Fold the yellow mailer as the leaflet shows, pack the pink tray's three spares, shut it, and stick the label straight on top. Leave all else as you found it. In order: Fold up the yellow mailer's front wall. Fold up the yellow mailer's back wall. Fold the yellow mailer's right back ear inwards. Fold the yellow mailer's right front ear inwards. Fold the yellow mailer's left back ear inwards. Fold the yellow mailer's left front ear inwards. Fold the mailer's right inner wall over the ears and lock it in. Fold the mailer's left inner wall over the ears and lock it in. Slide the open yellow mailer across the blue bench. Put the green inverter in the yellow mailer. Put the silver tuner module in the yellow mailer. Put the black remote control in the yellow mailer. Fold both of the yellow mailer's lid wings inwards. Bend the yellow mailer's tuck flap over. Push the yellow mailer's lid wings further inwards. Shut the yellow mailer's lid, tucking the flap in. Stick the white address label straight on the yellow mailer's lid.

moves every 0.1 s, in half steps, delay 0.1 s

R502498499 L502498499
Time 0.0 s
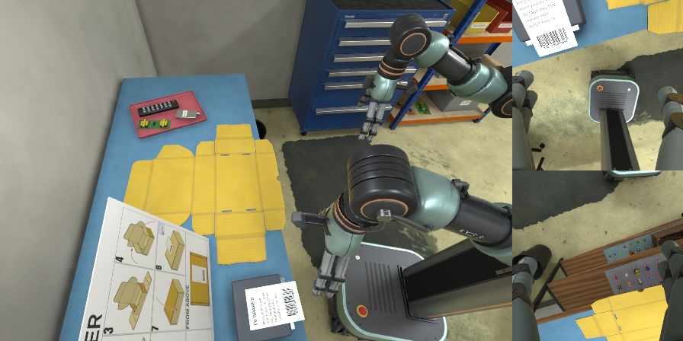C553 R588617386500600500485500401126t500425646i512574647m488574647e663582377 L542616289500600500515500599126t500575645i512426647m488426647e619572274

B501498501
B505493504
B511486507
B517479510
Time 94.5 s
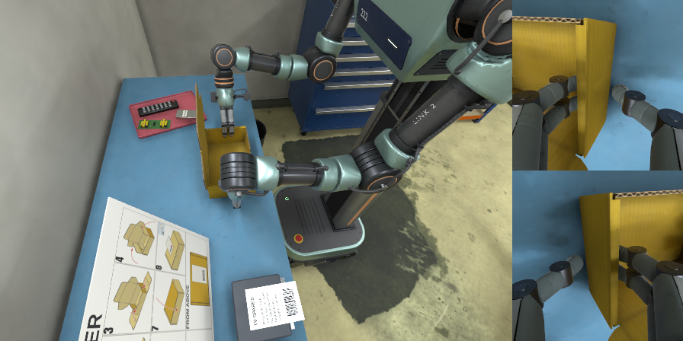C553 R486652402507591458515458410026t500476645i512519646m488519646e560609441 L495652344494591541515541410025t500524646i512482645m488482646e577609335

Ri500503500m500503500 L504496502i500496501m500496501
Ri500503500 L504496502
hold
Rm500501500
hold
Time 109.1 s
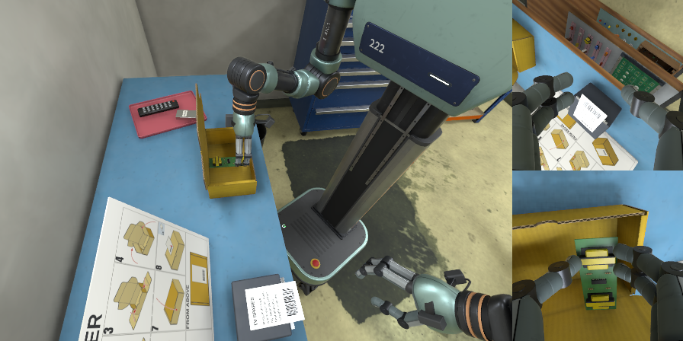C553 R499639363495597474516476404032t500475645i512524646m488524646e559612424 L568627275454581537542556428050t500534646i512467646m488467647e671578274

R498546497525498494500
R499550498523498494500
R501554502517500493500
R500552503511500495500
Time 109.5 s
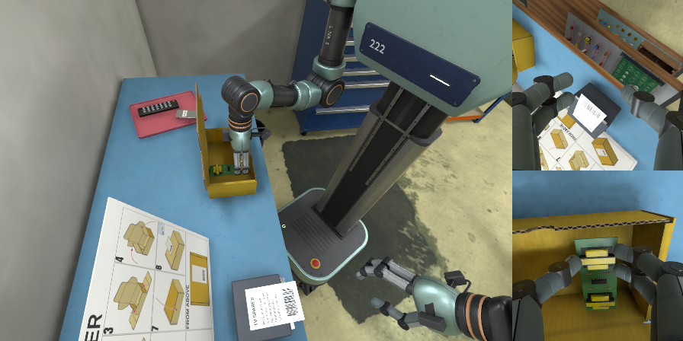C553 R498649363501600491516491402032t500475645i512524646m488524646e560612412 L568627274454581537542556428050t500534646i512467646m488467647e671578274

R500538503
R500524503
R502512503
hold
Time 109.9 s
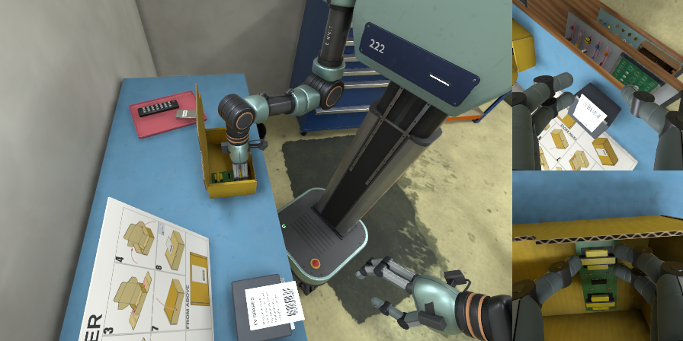C553 R498658363504600496516496401032t500475645i512524646m488524646e560612411 L568627274454581537542556428050t500534646i512467646m488467647e671578274

hold
R500498503
Rt500511497i500492498m500491498
Rt500504499i500497499m500497499
Rt500499500i500501500m500501500
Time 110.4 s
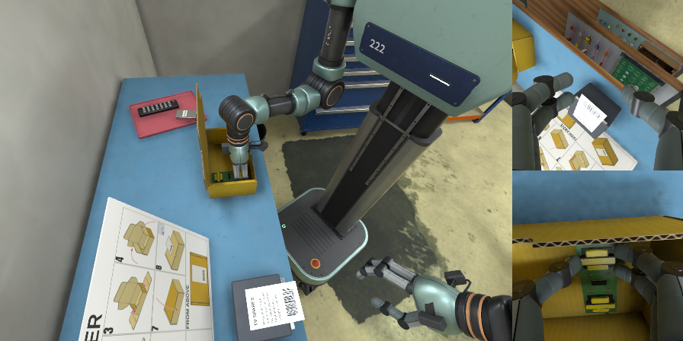C553 R498659363503600496516496401033t500474645i512524646m488524646e560612411 L568627274454581537542556428050t500534646i512467646m488467647e671578274

Rt500498500i500502500m500502500
Rt500497500i500503500m500503500
Rt500496500i500504500m500504500
Rt500493500i500507500m500507500
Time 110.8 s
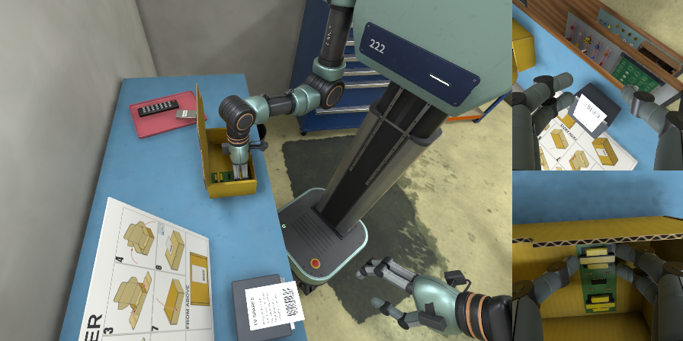C553 R498659363503600496516496401038t500472645i512527646m488527646e560612411 L568627274454581537542556428050t500534646i512467646m488467647e671578274

Ri500506500m500506500
Ri500505500m500505500
hold
hold
hold
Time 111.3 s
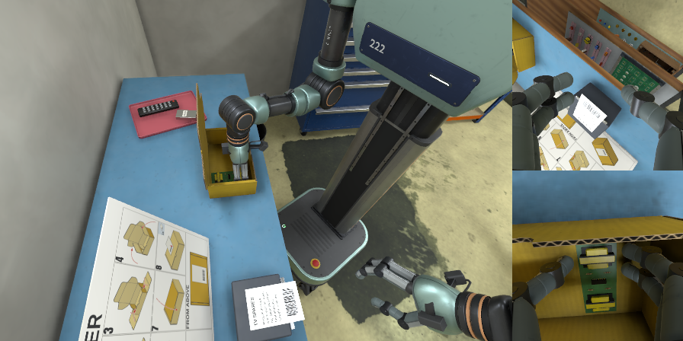C553 R498659363503600496516496401051t500466645i512534646m488534646e560612412 L568627274454581537542556428050t500534646i512467646m488467647e671578274

R501494502
R501474502
R500450503497500500500
R502424506481500501500
R504408517466500504500
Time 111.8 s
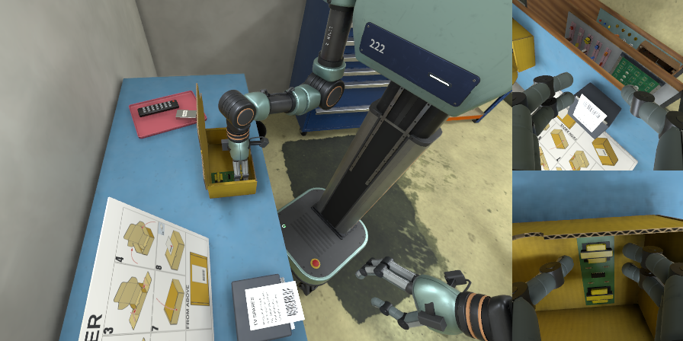C553 R498654363503600496516495401051t500465645i512534646m488534646e560612411 L568627274454581537542556428050t500534646i512467646m488467647e671578274

R503422545476500505500
R495444572
R488468590508502497500
R485486596520502493500
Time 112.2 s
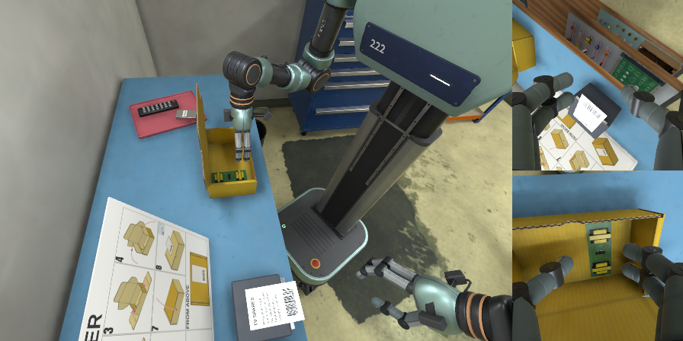C553 R498637371500598480516480403051t500465645i512534646m488534646e550610435 L568627274454581537542556428050t500534646i512467646m488467647e671578274

R483494600527502493500
R483496600528502495500
R483496600531502495500
R483494603533502494500
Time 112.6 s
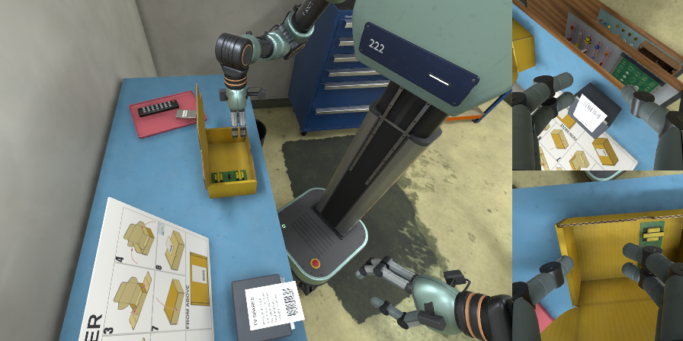C553 R495635393504600498514497401051t500465645i512534646m488534646e533596460 L568627274455581537542556428050t500534646i512467646m488467647e671578274

R482494602533500494500
R482496602534500496500
R480496600533502494500
R475496596531502495500
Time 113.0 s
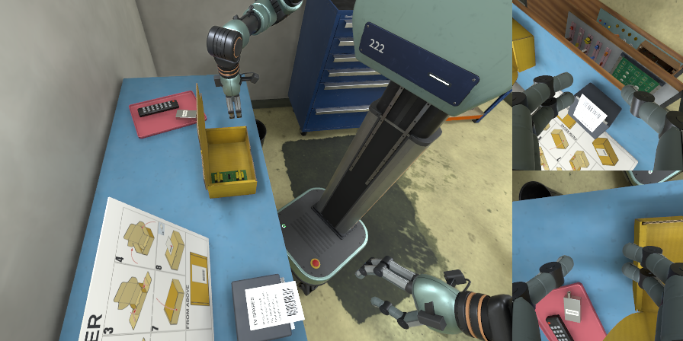C553 R492634416509597523514521403051t500465645i512534646m488534646e521577474 L568627274454581537542556428050t500534646i512467646m488467647e671578274

R454498577520502498500
R430500557510504500500
R412500528495506503500
R401502502482506506500
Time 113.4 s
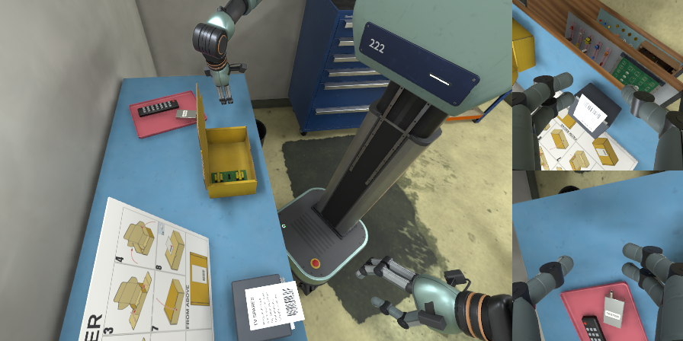C553 R482634434512592538512536408051t500465645i512534646m488534646e513561479 L568627274454581537542556428050t500534646i512467646m488467647e671578274

R397502490474504509500
R400504488471504511500
R400506488469504512500
R403512488469504512500
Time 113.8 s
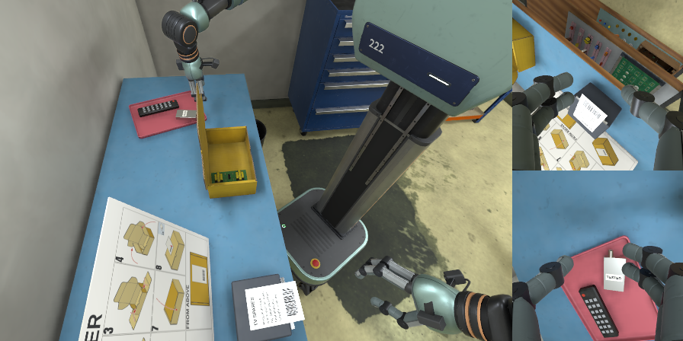C553 R459635433508597521507520402051t500465645i512534646m488534646e509561476 L567627274455581537542556428050t500534646i512467646m488467647e671578274

R424540490474504511500
R454566494481502511500
R479552495489500508500
hold
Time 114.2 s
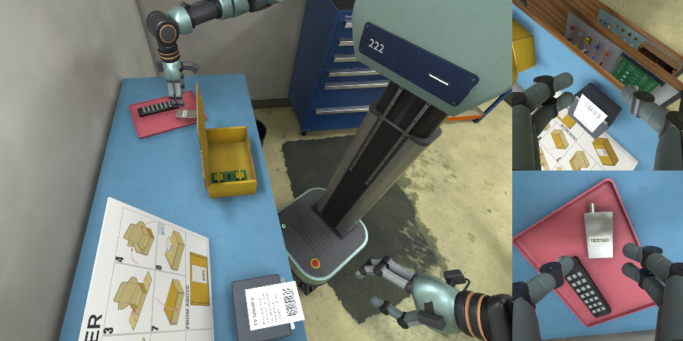C553 R442644431501600501503501400051t500465645i512534646m488534646e509572470 L567627275455581537542556428050t500534646i512467646m488467647e671578274

hold
hold
hold
hold
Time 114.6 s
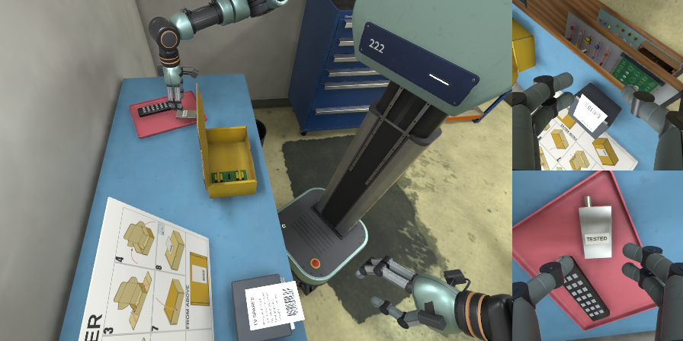C553 R441646430500600500503500400051t500465645i512534646m488534646e509573469 L568627275455581537542556428050t500534646i512467646m488467647e671578274

R501528502
R504552502500498500500
R503548500
R501532502
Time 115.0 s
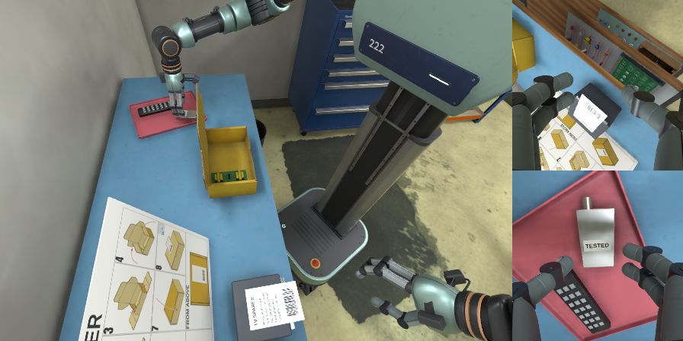C553 R441654431500600500504500400051t500465645i512534646m488534646e511578466 L568627275455581537542556428050t500534646i512467646m488467647e671578274

R501524502
R503522500
R503514500
hold
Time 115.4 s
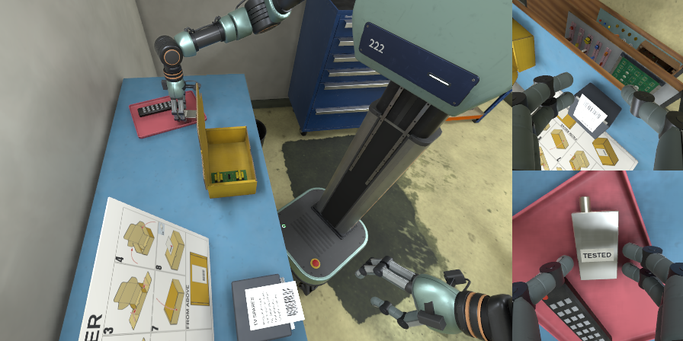C553 R441659431500600500504500400051t500465645i512534646m488534646e512582463 L568627274454581537542556428050t500534646i512467646m488467647e671578274

hold
Rt500504500i500496500m500496500
Rm500495500
Rt500504500i500495500
Rt500504500i500496500m500495500
Rt500504500i500496500m500495500
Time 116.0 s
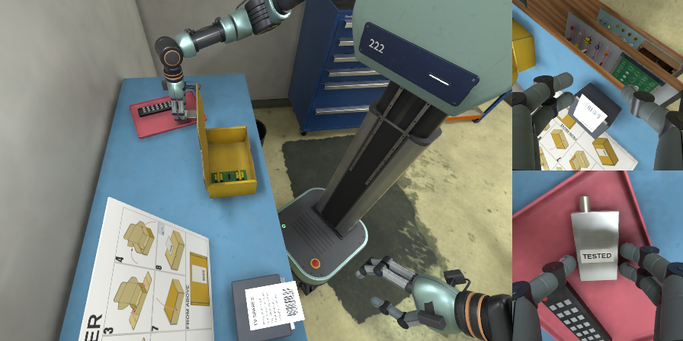C553 R441659431500600500504500400044t500469645i512531646m488530646e512583463 L568627274455581537542556428050t500534646i512467646m488467647e671578274

Rt500504500i500496500
Rt500499500i500496500m500501500
Rt500503500i500498500m500498500
Rt500509498i500494499m500493499
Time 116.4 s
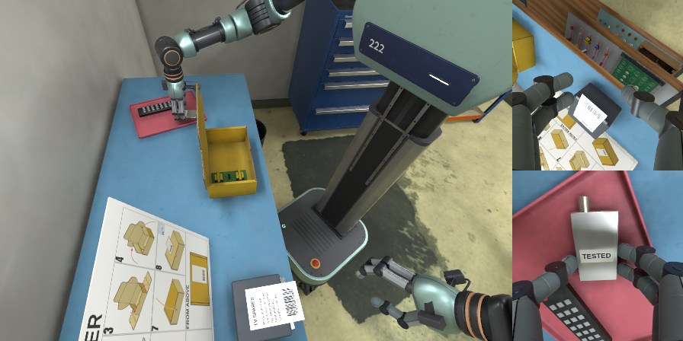C553 R441659431500600500504500400040t500470645i512527647m488528647e512583463 L568627274455581537542556428050t500534646i512467646m488467647e671578274

Rt500516495i500491497m500488497
Rt500516495i500489497
Rt500516495i500488497m500487497
Rt500515496
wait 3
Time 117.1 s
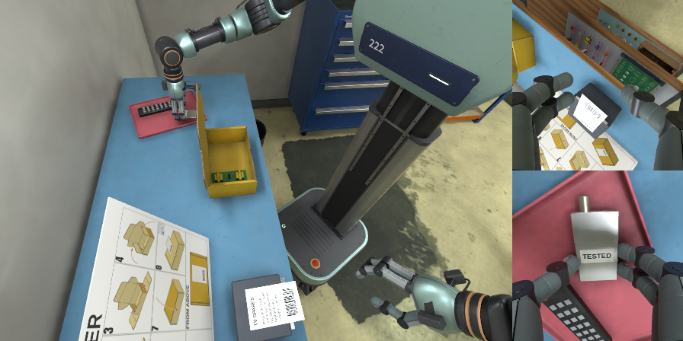C553 R441659431500600500504500400037t500472645i512527646m488527647e512583463 L568627274454581537542556428050t500534646i512467646m488467647e671578274

R503496500
R503482500
R501464502
R500432500505500497500
R504406499508500494500
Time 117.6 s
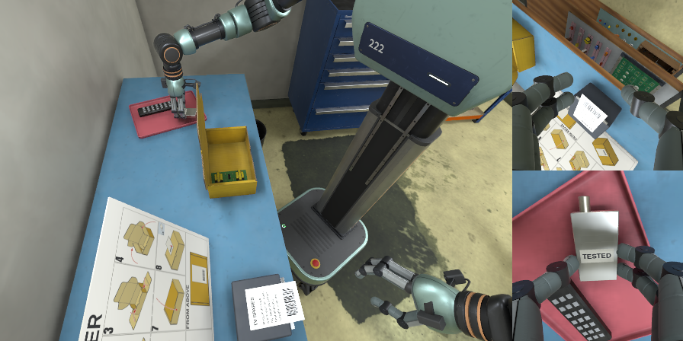C553 R441656431499600500504500400037t500472645i512527646m488527647e512580465 L567627274455581537542556428050t500534646i512467646m488467647e671578274

R523402501514500492500
R548420505519498492500
R575446508524496493500
R595478513527496493500
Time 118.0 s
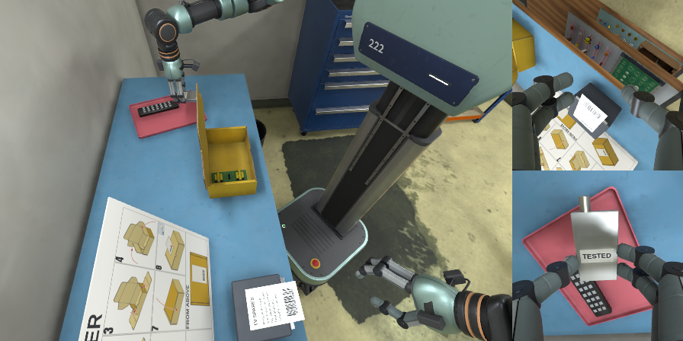C553 R446637431504599510505510401037t500472645i512527646m488527647e508568471 L567627274455581537542556428050t500534646i512467646m488467647e671578274

R604492515527494493500
R605496513527494493500
R607496512525496494500
R603496507519496496500
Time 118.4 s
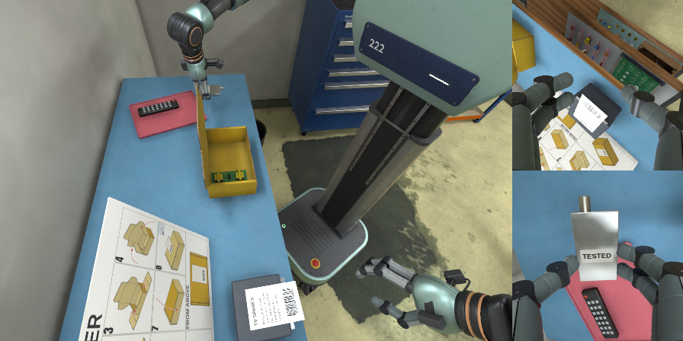C553 R468634434508595531510530405037t500472645i512527646m488527647e510560477 L568627275455581537542556428050t500534646i512467646m488467647e671578274

R593496483508494497500
R574498452493496497500
R548498426479498498500
R527500410470500499500
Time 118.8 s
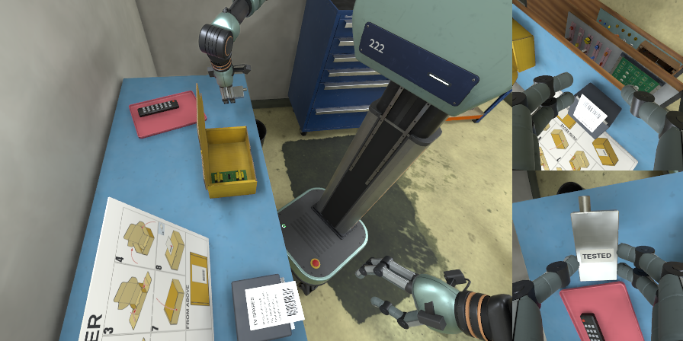C553 R488634430508593537514535408037t500472645i512527646m488527647e516565479 L568627275455581537542556428050t500534646i512467646m488467647e671578274

R515500401466500500500
R512500400466500500500
R514500402466500500500
R515500404467498502500
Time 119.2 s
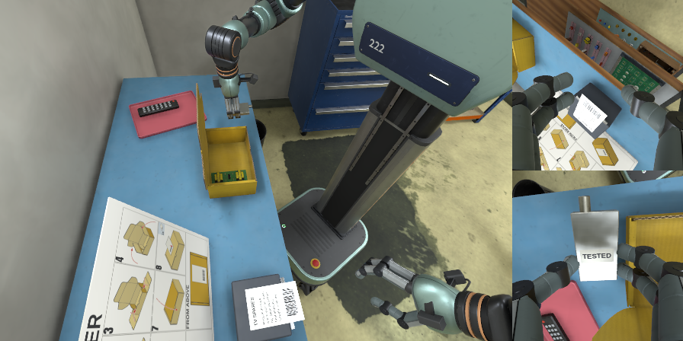C553 R491634408508599513514512402037t500472645i512527646m488527647e524584470 L567627274455581537542556428050t500534646i512467646m488467647e671578274

R513500405467498502500
R506504405468500503500
R480518421479500512500
R463528441491500519500
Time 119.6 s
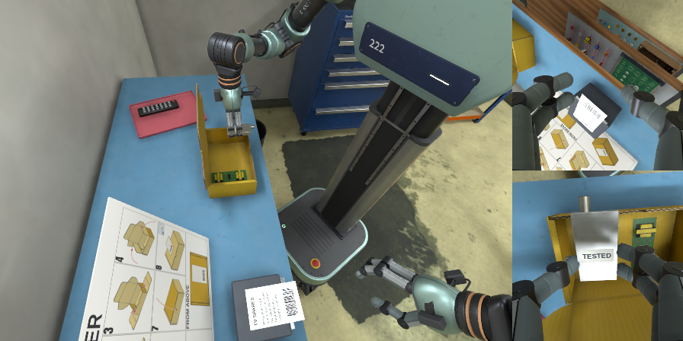C553 R493635385507599489515488402037t500472645i512527646m488527647e532599455 L568627274455581537542556428050t500534646i512467646m488467647e671578274

R474520470498500514500
R490506493
hold
R502498506498500501500
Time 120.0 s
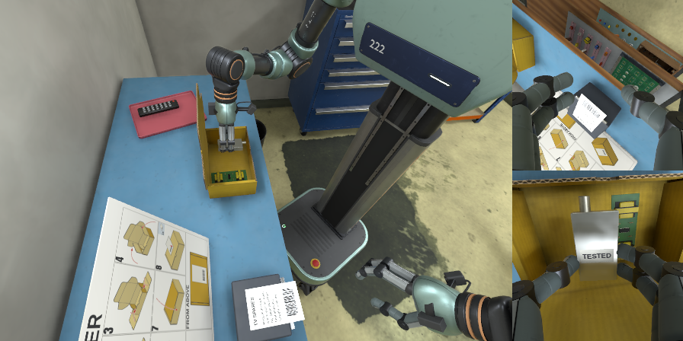C553 R487639377498599485516486402037t500472645i512527646m488527647e539606442 L568627274454581537542556428050t500534646i512467646m488467647e671578274

hold
hold
R500522500508500501500
R500544500516500501500
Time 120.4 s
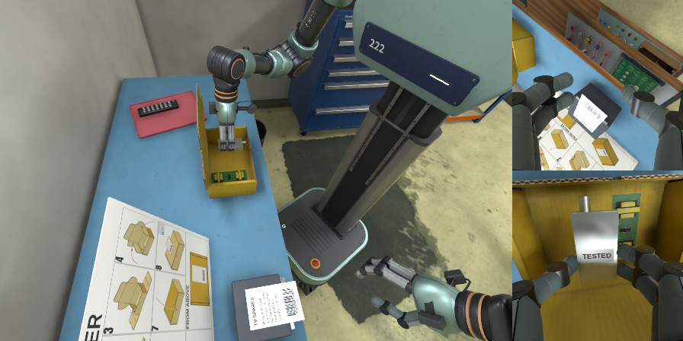C553 R487639377497599484516485402037t500472645i512527646m488527647e539606443 L568627274454581537542556428050t500534646i512467646m488467647e671578274

R503550500516500498500
R503550500514500500500
R503552500510500497500
R501550502509500496500
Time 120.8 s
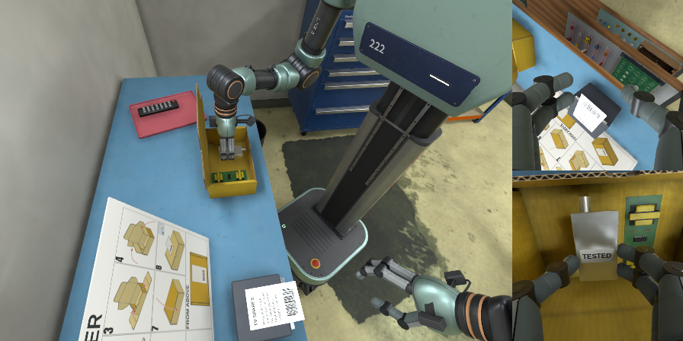C553 R487650377497600496516496401037t500472645i512527646m488527647e546610432 L568627274454581537542556428050t500534646i512467646m488467647e671578274

R500538503
R501524502
R502512503
hold
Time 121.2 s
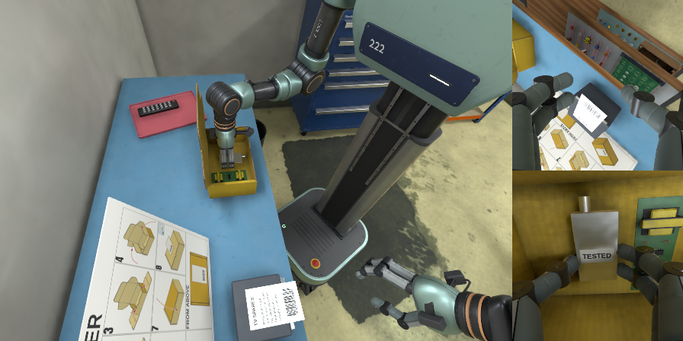C553 R487659377500600500516500401037t500472645i512527646m488527647e548611428 L568627274454581537542556428050t500534646i512467646m488467647e671578274

R501498502
hold
Rt500512497i500491498m500491498
Rt500504499i500497499m500497499
Rt500499500i500501500m500501500
Rt500498500i500502500m500502500
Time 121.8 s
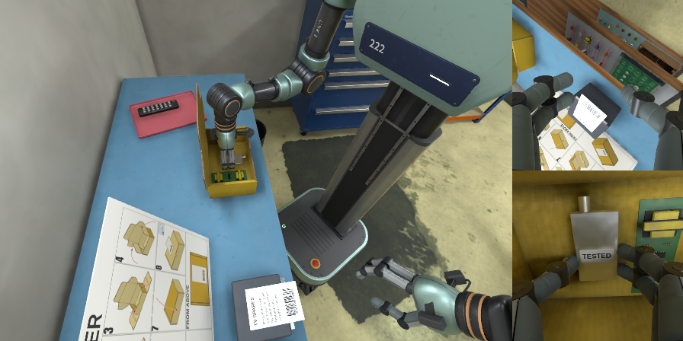C553 R487660377499600500516500401039t500471645i512527646m488527647e549611428 L568627274454581537542556428050t500534646i512467646m488467647e671578274

Rt500497500i500503500m500503500
Rt500496500i500504500m500504500
Rt500494500i500505500m500506500
Rt500496500
Ri500503500
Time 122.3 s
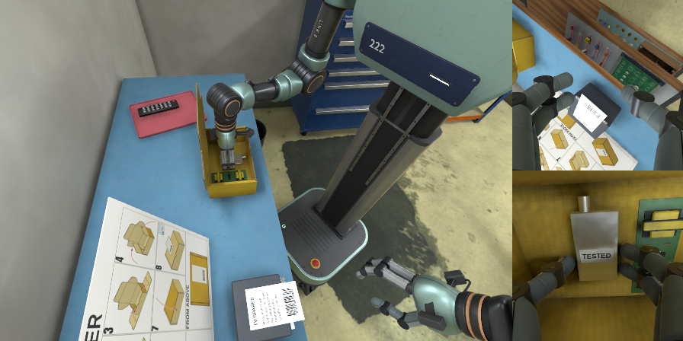C553 R487660377499600500516500401049t500466645i512532646m488532647e548611428 L568627274454581537542556428050t500534646i512467646m488467647e671578274

Rt500499500
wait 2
R501496502
R501476502
R500450503497500500500
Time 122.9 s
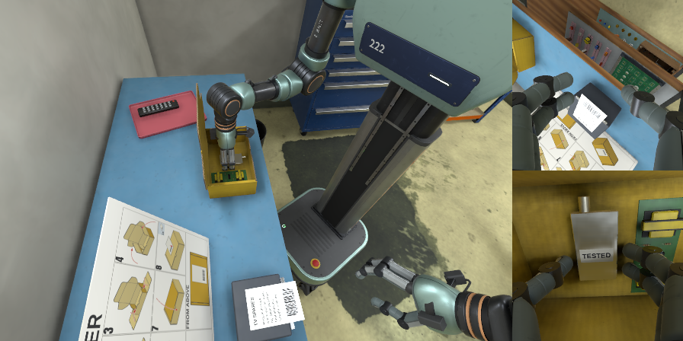C553 R488659377500600500516500401052t500465645i512534646m488534647e548611428 L568627274454581537542556428050t500534646i512467646m488467647e671578274

R502422506488500501500
R506408515482500503500
R509418543490498500500
R507438571505496497500
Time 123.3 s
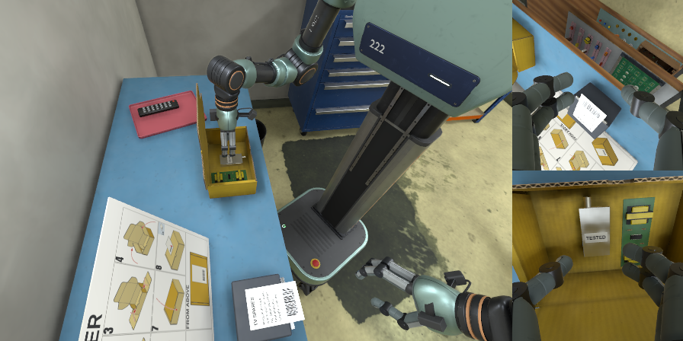C553 R488642379498600492516492402052t500465645i512534646m488534647e543609437 L568627274454581537542556428050t500534646i512467646m488467647e671578274

R502464592517496496500
R498484600524496495500
R497492603530494494500
R496494601531494492500
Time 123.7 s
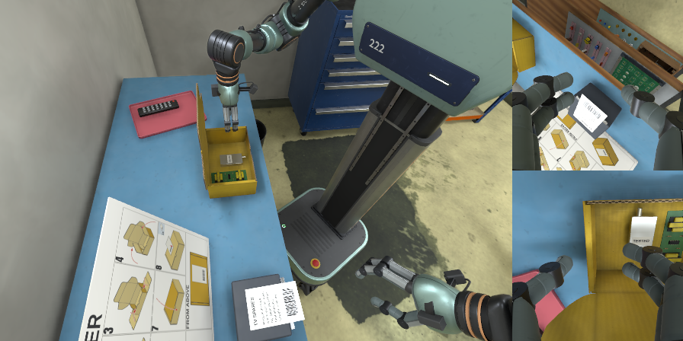C553 R489635400501600506520505402052t500465645i512534646m488534647e529594462 L568627274455581537542556428050t500534646i512467646m488467647e671578274

R495494600533494494500
R485494599531494495500
R460496585519492496500
R432498563508492497500
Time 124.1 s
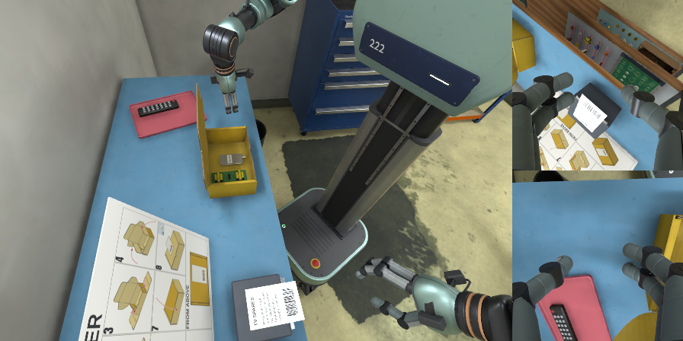C553 R486634422505596528525526407052t500465645i512534646m488534647e519574475 L568627274454581537542556428050t500534646i512467646m488467647e671578274

R411500541499492498500
R399502523490492500500
R398500516486492500500
R398500516484490502500
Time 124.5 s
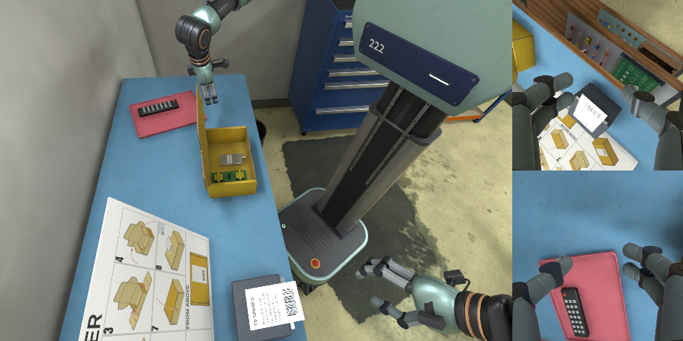C553 R466635430505597525531523408052t500465645i512534646m488534647e510560478 L567627274454581537542556428050t500534646i512467646m488467647e671578274

R400502518483490504500
R398502516483490504500
R396502515485492503500
R398504516485492503500
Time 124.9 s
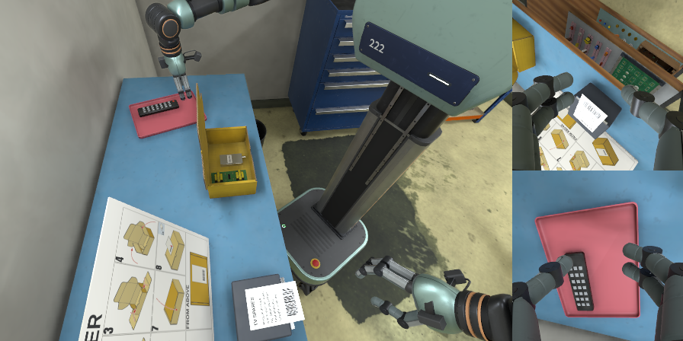C553 R443635434502599513537511408052t500465645i512534646m488534647e507566472 L568627275454581537542556428050t500534646i512467646m488467647e671578274

R398506516485490503500
R404512514485490503500
R428540509490494503500
R455564505495496503500
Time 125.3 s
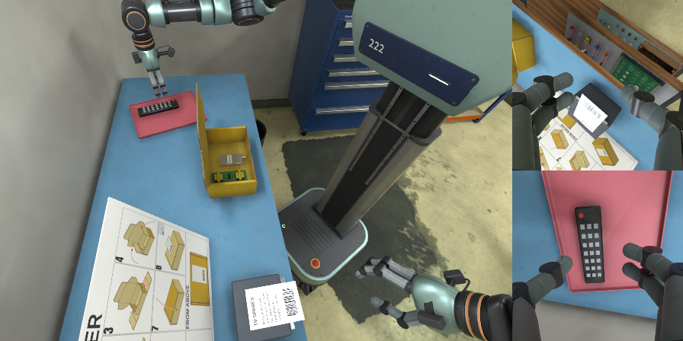C553 R421638437501600501543501410052t500465645i512534646m488534647e499575457 L567627274455581537542556428050t500534646i512467646m488467647e671578274

R481546501
hold
R503500500501500502500
hold
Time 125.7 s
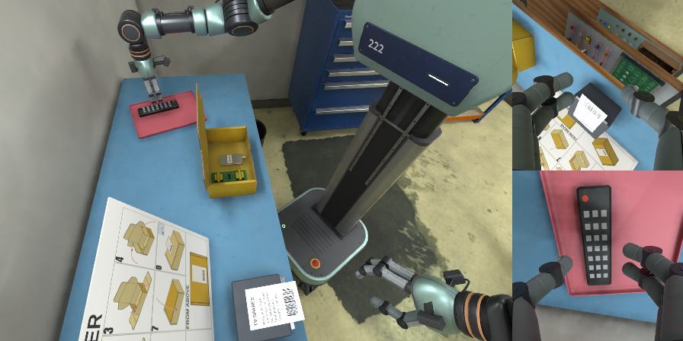C553 R417646438500600500544500410052t500465645i512534646m488534647e496578448 L567627274455581537542556428050t500534646i512467646m488467647e671578274

hold
hold
hold
R501526502
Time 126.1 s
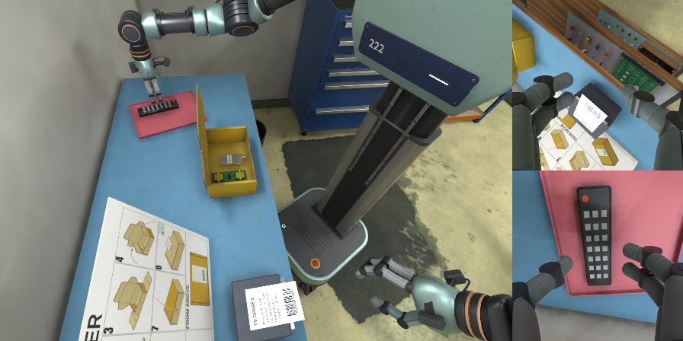C553 R417646438500600500544500410052t500465645i512534646m488534647e496578447 L567627274455581537542556428050t500534646i512467646m488467647e671578274

R502550503
R502548503
R501534502
R501526502
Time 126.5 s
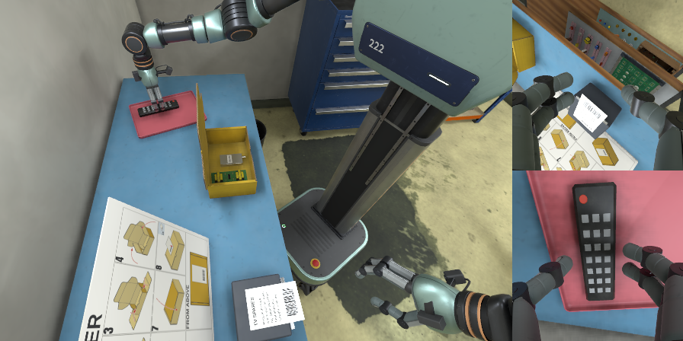C553 R417655438500600500544500410052t500465645i512534646m488534647e495579443 L567627274455581537542556428050t500534646i512467646m488467647e671578274

R503522500
R503512500
hold
hold
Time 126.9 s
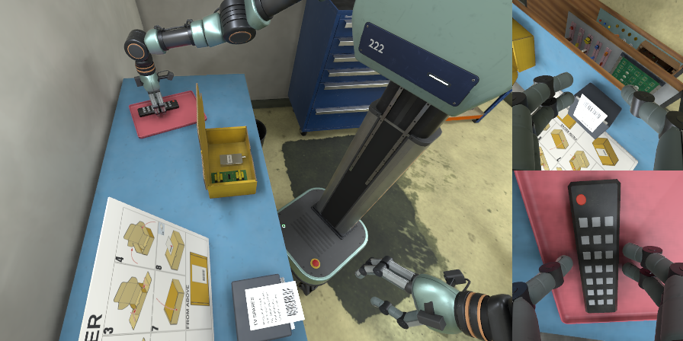C553 R417660438500600500544500410052t500465645i512534646m488534647e494580440 L567627275455581537542556428050t500534646i512467646m488467647e671578274

Rt500504500i500496500m500496500
Rt500505500i500495500m500495500
Rm500495500
Rt500505500i500495500m500495500
Rt500505500i500495500m500495500
Rt500505500m500495500
